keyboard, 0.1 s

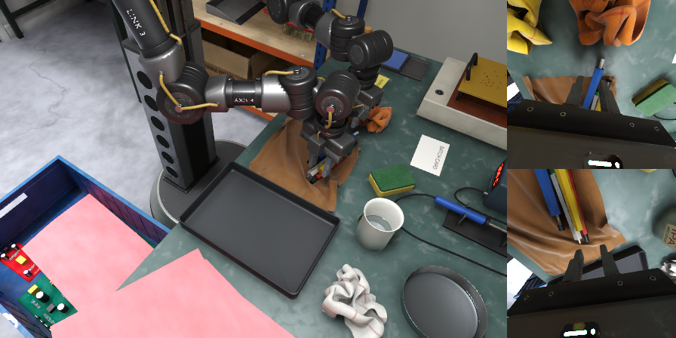R 156 661 519, -2 100 -4, 66 -2 -75, 31. L 255 667 685, 0 100 0, 65 0 -76, 29. Base. Camera 741, 0 79 61, 100 0 0

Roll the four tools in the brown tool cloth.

L> a7 f5 q1 x6
